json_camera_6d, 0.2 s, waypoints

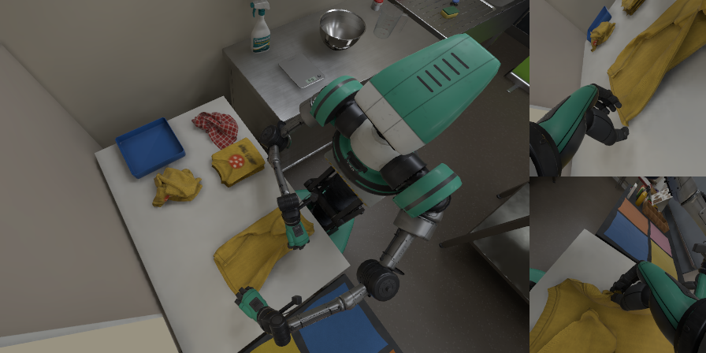R 130 249 1021, -5 43 90, 45 82 -36, 0, tips 14 40 125, 22 52 126, 5 52 126, -13 47 122, -28 49 109. L -47 452 940, -17 48 86, 65 71 -27, 41, tips 15 -18 124, 21 -75 126, 4 -75 125, -13 -75 122, -27 -78 109. Base. Camera 1916, 5 -43 -90
{"right": {"position": [0.130, 0.249, 1.021], "rotation": [0.890, -0.390, 0.235, 0.453, 0.815, -0.361], "gripper": 0.000, "thumb": [0.014, 0.040, 0.125], "index": [0.022, 0.052, 0.126], "middle": [0.005, 0.052, 0.126], "ring": [-0.013, 0.047, 0.122], "little": [-0.028, 0.049, 0.109]}, "left": {"position": [-0.047, 0.452, 0.940], "rotation": [0.738, -0.514, 0.437, 0.652, 0.709, -0.269], "gripper": 0.041, "thumb": [0.015, -0.018, 0.124], "index": [0.021, -0.075, 0.126], "middle": [0.004, -0.075, 0.125], "ring": [-0.013, -0.075, 0.122], "little": [-0.027, -0.078, 0.109]}, "base": [0.000, 0.000, 0.000]}

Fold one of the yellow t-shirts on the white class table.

{"right": {"position": [0.122, 0.240, 1.032], "rotation": [0.890, -0.391, 0.234, 0.453, 0.815, -0.360], "gripper": 0.000, "thumb": [0.019, 0.074, 0.108], "index": [0.019, 0.031, 0.116], "middle": [0.005, 0.042, 0.121], "ring": [-0.013, 0.047, 0.122], "little": [-0.028, 0.050, 0.109]}, "left": {"position": [-0.046, 0.452, 0.940], "rotation": [0.738, -0.514, 0.437, 0.652, 0.709, -0.269], "gripper": 0.041, "thumb": [0.015, -0.018, 0.125], "index": [0.021, -0.075, 0.126], "middle": [0.004, -0.075, 0.126], "ring": [-0.013, -0.075, 0.122], "little": [-0.027, -0.078, 0.109]}, "base": [0.000, 0.000, 0.000]}
